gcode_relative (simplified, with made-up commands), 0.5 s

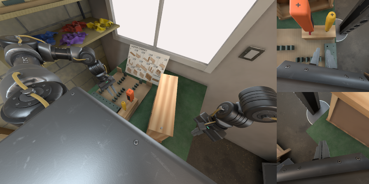R 354 -149 244, -22 12 -97, 47 88 0, 0. L 322 403 201, -5 -45 -89, -98 21 -5, 21. Base. Head 34 55. Camera 110 40 763, 47 32 -82, 56 -83 0

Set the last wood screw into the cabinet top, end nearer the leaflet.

T1 G91 G1 X0.0 Y0.0 Z0.0 A0.0 B0.0 C0.0 S5.0
T2 G91 G1 X-58.0 Y58.4 Z-79.6 A6.2 B1.0 C9.8 S20.5
